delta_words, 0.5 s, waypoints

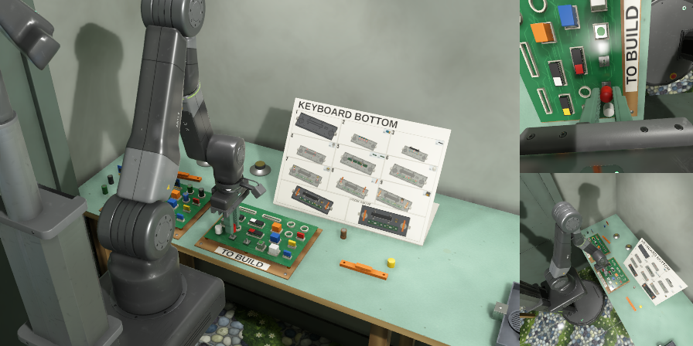R -93 982 1182, 0 100 0, -48 0 -88, 17. Base. Camera 1039, -1 57 82, 100 2 0

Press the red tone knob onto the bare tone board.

R down 14 close 17 B500500500
